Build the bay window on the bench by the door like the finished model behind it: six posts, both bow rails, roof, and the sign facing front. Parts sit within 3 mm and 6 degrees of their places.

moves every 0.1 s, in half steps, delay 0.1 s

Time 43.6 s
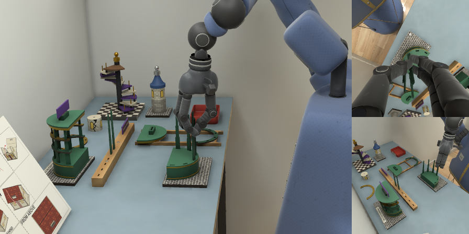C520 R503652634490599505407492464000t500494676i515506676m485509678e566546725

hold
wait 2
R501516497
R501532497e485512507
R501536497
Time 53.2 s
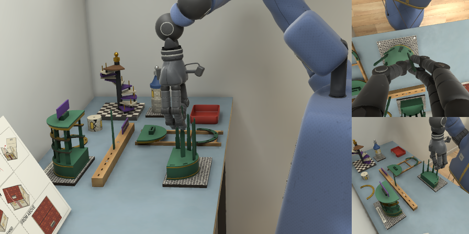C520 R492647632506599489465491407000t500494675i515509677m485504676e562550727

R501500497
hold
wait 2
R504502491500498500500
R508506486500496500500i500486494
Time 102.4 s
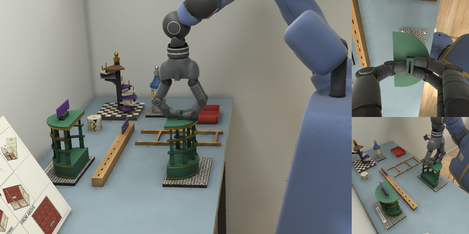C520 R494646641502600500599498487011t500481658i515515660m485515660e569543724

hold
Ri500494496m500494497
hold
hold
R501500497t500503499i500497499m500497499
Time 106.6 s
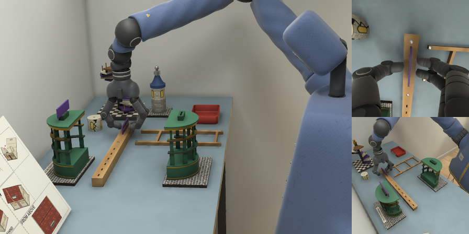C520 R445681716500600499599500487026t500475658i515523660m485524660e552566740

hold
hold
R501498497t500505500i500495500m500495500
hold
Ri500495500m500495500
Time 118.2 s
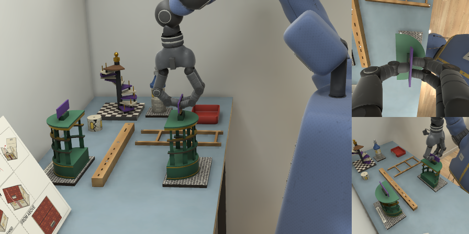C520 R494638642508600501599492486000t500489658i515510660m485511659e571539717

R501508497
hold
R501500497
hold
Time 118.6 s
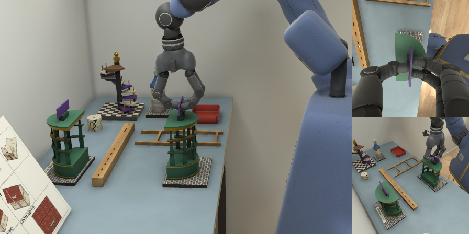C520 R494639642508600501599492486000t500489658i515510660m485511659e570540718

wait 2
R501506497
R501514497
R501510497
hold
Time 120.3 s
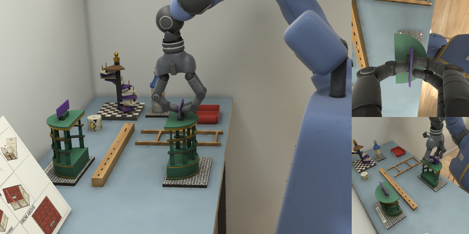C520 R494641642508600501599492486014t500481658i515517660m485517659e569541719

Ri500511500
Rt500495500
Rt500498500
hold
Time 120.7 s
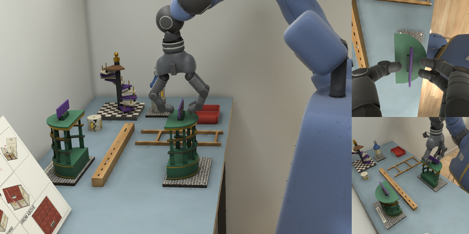C520 R494641642508600501599492486039t500468659i515530660m485530660e569541719

hold
hold
R501488497
R501470497
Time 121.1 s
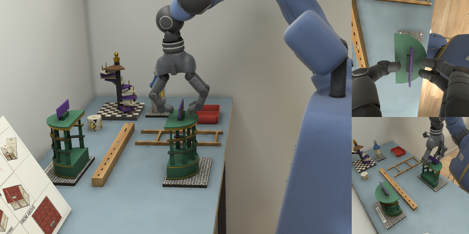C520 R494641642508600501599492486040t500468659i515531660m485530660e569541719

R502450496e528476480
R502430496e537468469
R500420496e539466461
R500424496e553458445
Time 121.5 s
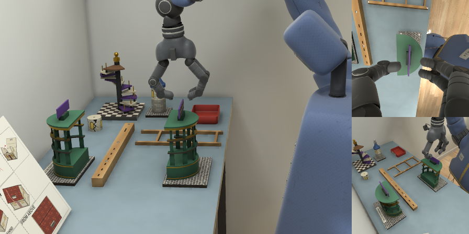C520 R494629642508600501599492486040t500468659i515531660m485530660e574536715

R501438497e554458442
R501452497e537470458
R499472498
hold
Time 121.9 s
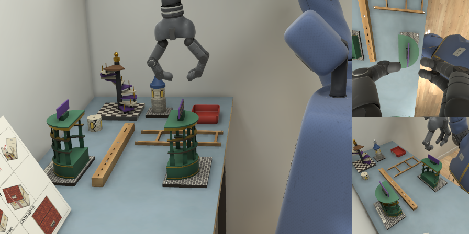C520 R494617642508600501599492486040t500468659i515531660m485530660e584528704

hold
hold
hold
R502498496
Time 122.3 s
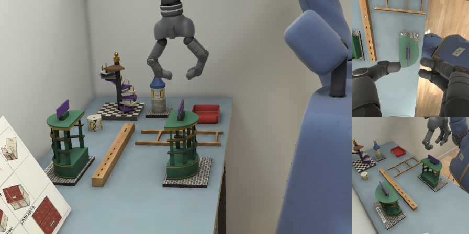C520 R494617642508600501599492486040t500468659i515531660m485530660e585527703

hold
hold
hold
hold
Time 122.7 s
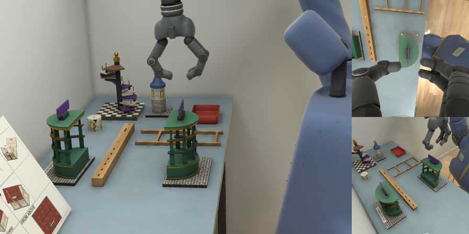C520 R494617642508600501599492486040t500468659i515531660m485530660e585527703

hold
hold
hold
hold
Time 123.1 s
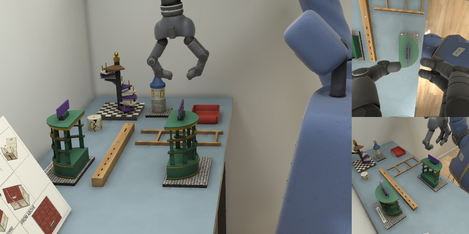C520 R494617642508600501599492486040t500468659i515531660m485530660e585527703

done
